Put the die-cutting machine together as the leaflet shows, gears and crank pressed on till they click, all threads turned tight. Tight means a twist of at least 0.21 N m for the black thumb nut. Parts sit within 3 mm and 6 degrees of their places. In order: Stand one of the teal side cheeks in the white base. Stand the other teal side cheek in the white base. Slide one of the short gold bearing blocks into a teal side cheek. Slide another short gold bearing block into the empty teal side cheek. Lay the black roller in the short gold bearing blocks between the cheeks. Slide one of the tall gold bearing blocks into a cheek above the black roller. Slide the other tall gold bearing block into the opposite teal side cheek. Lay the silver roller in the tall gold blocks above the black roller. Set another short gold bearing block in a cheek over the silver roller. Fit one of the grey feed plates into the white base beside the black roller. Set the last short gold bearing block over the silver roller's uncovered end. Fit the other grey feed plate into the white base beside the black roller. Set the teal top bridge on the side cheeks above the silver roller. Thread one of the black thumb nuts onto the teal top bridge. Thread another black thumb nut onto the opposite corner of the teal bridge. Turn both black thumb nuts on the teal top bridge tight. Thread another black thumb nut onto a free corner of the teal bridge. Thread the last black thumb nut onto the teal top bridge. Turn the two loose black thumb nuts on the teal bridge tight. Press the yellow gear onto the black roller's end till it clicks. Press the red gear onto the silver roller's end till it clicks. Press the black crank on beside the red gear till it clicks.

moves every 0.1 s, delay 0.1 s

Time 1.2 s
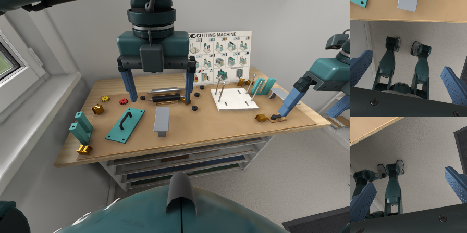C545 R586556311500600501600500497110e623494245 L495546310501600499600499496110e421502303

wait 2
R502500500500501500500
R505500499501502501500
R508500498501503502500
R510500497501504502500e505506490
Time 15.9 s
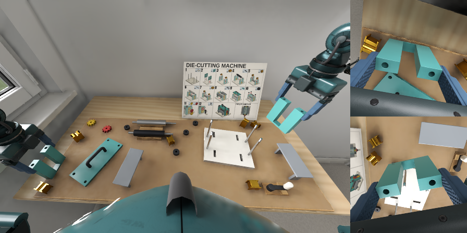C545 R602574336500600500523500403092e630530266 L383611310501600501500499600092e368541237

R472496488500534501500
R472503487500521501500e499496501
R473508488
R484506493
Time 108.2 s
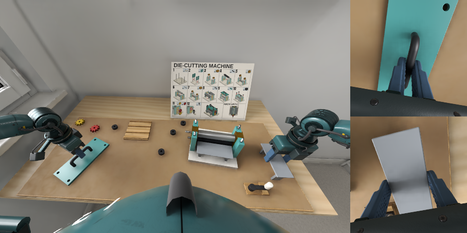C545 R601620312500600500600500496057e636544248 L406625320501600501411500545012e371538261

R500500500500500500490
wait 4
R501491509500505500500e500495506
R502481520500511500500
R504476533499517500500
R504476542498522500500
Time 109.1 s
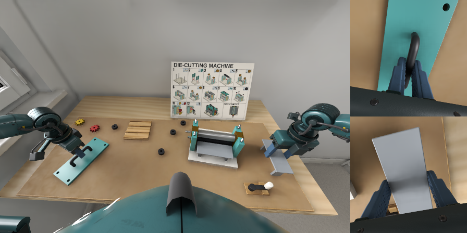C545 R602616316500600500599500488057e636543251 L406624320501600501411500545012e371538261

R504475546498525500500
R503476547498526499500
R498478546498526499500
R491481546498525499500
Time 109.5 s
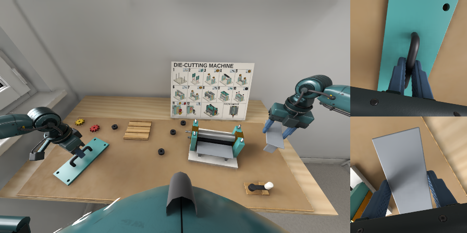C545 R603605335499600497588499452057e630543267 L406624320501600501411500545012e371538260

R482486545499525499500
R472492541499525498500
R463498533498526498500
R456502525498526498500
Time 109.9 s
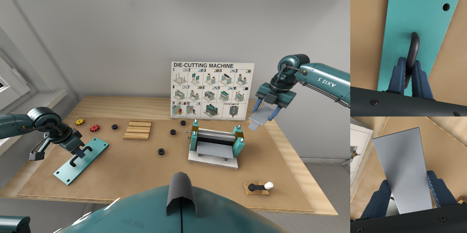C545 R596599355499600494563496423057e618543286 L406624320501600501411500545012e371538260

R453506513498525498500
R450510503498525498500
R450512494498526498500
R451513489498526498500
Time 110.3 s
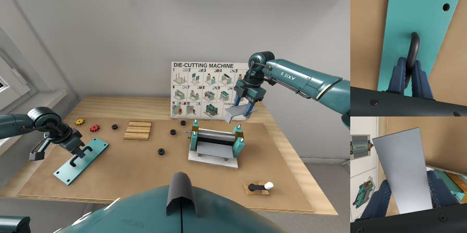C545 R575601361499600491528491404057e605545297 L406624320501600501411500545012e371538261

R452514486498526498500
R455515484498524498500e487505507
R467517479498516499500e496506501
R480517476499508500500
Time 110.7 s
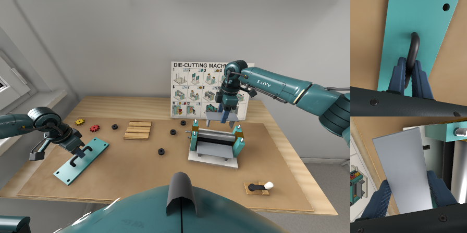C545 R554608356499599489490489401057e598548301 L406624320501600501411500545012e371538261

R492511484
R498503494500501500500
R500500499
hold
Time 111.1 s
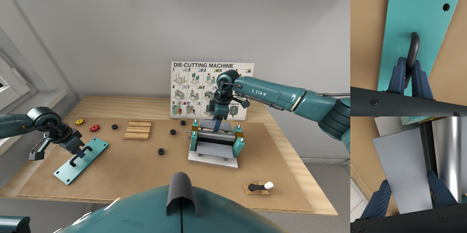C545 R548612349498599488483488402057e599550300 L406624320501600501411500545012e371538261

hold
hold
R500502500
R499505500501500500500
R499506499
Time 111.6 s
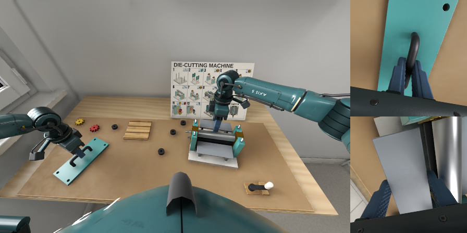C545 R548613349498599488482488402057e600551299 L406624320501600501411500545012e371538260

R500505499501500500500
R500504499
R500504500
R500506500
